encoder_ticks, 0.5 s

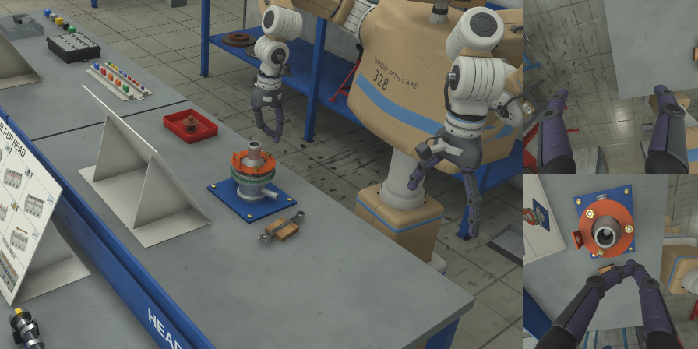R joints 117 20 -115 109 -68 19 2, 364 -173 209, 0 0 -100, -100 7 0, 0, tips 0 26 137, 0 33 156. L joints -24 146 24 89 -76 50 -149, 372 428 382, 0 0 -100, 0 -100 0, 126, tips 0 75 146, 0 -74 147. Torso joints 604. Base. Camera 1099 991 961, -45 -72 -53, -86 50 6
3379,2274,745,3292,1280,2259,2071,0,0,26,137,0,33,156,1776,3713,2325,3065,1184,2612,350,126,0,75,146,0,-74,147,604,0,0,2048

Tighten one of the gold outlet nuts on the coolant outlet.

3379,2274,745,3292,1280,2259,2071,103,0,-60,153,0,76,147,1776,3714,2325,3065,1184,2612,350,126,0,75,146,0,-74,147,604,0,0,2048
